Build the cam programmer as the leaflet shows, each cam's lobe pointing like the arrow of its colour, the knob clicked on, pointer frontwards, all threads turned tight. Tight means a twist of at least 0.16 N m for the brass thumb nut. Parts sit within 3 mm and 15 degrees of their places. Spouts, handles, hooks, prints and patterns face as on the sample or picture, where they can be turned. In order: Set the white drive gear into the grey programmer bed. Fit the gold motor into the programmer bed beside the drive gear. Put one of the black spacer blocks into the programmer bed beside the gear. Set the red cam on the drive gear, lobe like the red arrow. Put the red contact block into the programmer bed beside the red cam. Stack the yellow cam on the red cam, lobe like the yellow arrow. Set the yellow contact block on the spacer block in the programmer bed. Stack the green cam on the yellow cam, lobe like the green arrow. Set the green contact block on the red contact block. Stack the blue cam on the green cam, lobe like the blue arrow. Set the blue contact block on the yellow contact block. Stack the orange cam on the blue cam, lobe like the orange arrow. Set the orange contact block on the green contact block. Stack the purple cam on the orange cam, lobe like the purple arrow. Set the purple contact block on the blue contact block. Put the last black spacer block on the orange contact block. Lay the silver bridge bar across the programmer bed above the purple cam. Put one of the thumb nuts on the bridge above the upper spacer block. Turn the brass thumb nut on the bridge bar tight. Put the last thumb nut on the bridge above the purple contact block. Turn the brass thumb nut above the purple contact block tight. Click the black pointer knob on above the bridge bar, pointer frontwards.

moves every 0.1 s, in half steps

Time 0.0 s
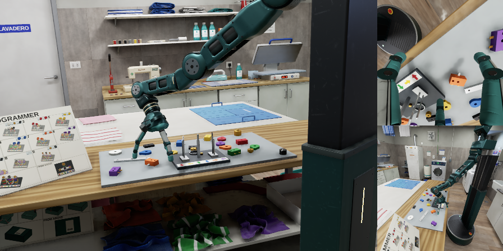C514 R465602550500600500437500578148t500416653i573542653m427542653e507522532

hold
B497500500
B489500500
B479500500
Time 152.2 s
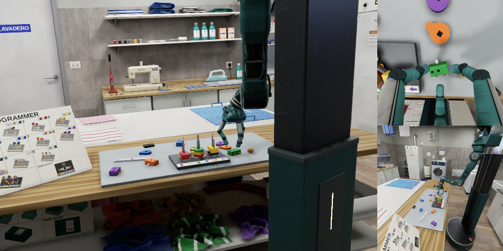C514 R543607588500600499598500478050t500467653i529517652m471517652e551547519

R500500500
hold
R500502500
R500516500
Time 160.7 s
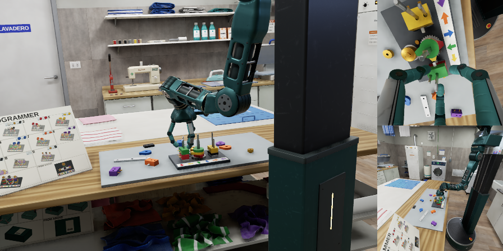C514 R491597566500600500448500415047t500469652i527516652m472516652e532549507

R496422505t500496501i504502501m497502501
R479426519500496500500t500494500i506503500m495503500
R460434534500492500500m495503500
R441438547500488500500m497502500
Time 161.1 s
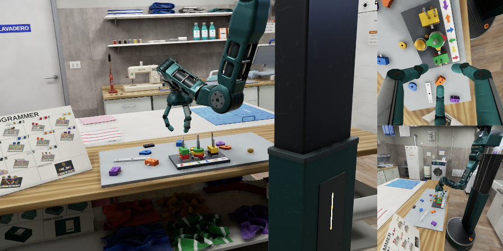C514 R487581569499600501451500413058t500463653i532519652m468519652e525546513

R431444557499486498500
R427446562499486498500t500499500
R427446562500486500500
R426446560501486502500
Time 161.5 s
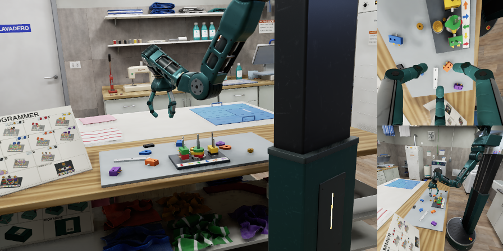C514 R471569582500600500460500408061t500461652i534519652m467519652e510536526

R428446559501486502500
R427446562500486500500
R429448561502488499500
R436452554503490501500
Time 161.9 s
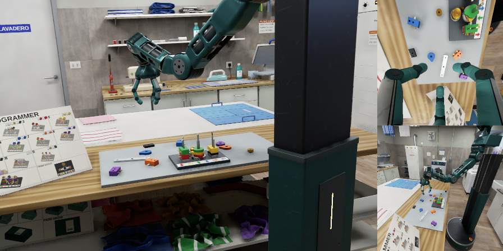C514 R455557596501600500470500405061t500461652i534519652m467519652e496519537

R445460545501490502500
R460470534501492502500
R473480522501496502500
R488492511
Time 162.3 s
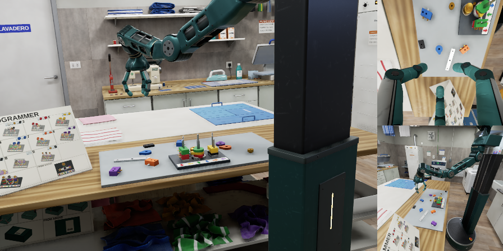C514 R445550603500600500475500403061t500461652i534519652m467519652e490505544

R497498504
hold
hold
hold
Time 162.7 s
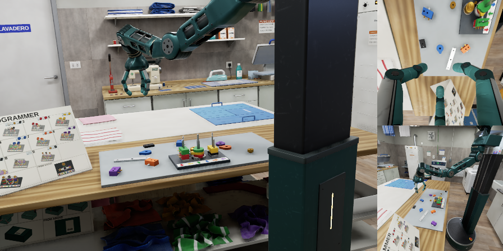C514 R445550604500600500475500403061t500461652i534519652m467519652e489505544

R500506500
R500514500e500516500
R500526500e500530500
R500534500e500538500
